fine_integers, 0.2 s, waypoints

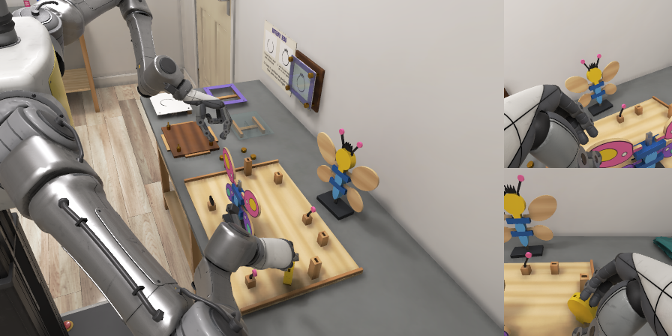R 513 -232 145, 16 49 -86, 94 -35 -3, 37, tips 14 24 134, 26 77 135, 7 77 135, -11 43 71. L 495 131 279, 8 -41 -91, -99 5 -11, 18, tips 16 -34 134, 25 -68 135, 7 -68 135, -11 -43 70. Base. Camera 192 -793 901, 33 72 -60, 92 -38 4
51309,-23178,14548,-22661,-15557,-5992,3684,1422,2419,13425,2552,7702,13516,703,7743,13521,-1068,4323,7142,49481,13064,27918,19495,-21014,5323,1752,1589,-3412,13371,2526,-6809,13524,671,-6758,13496,-1061,-4329,6989,0,0,0

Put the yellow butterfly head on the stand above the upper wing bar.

53809,-23678,13548,-24469,-14635,-5616,3646,1471,2439,13430,2550,7669,13514,653,7711,13519,-1070,4322,7151,46018,17756,28918,18301,-20454,5864,1728,1598,-3385,13376,2527,-6830,13524,669,-6765,13494,-1063,-4331,7018,5,41,-4
